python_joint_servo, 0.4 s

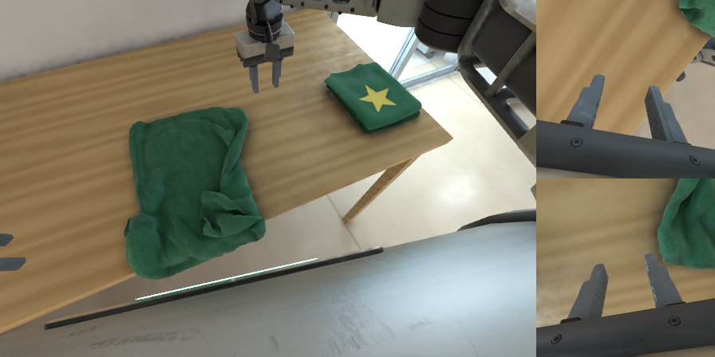R joints 85 16 -96 61 -90 81 34, 557 -103 122, 0 0 -100, -18 98 0, 42. L joints 61 109 -88 128 92 -52 -40, 261 395 112, 15 -21 -97, -82 -58 0, 46. Torso joints 448. Base. Head -12 62. Camera 103 -13 502, 46 -10 -88, -21 -98 0
right.servo_j([1.486, 0.288, -1.679, 1.059, -1.579, 1.415, 0.597])
right.gripper.move(0.042)
left.servo_j([1.064, 1.910, -1.531, 2.227, 1.606, -0.912, -0.697])
left.gripper.move(0.046)
torso.move(0.448)
base.move(0.000, 0.000, 0.000)
head.move(-0.208, 1.081)

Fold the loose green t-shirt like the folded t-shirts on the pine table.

right.servo_j([1.485, 0.261, -1.677, 1.032, -1.578, 1.416, 0.588])
left.servo_j([1.060, 1.930, -1.537, 2.229, 1.614, -0.903, -0.710])
base.move(0.000, 0.000, -0.001)
